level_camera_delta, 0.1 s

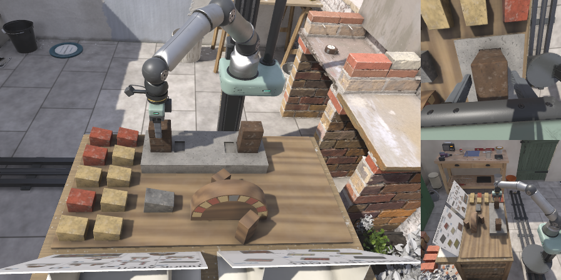R -133 697 761, 0 100 0, -5 0 100, 72. Base. Camera 858, 5 70 71, 100 -7 0

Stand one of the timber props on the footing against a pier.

R502465499500502500500
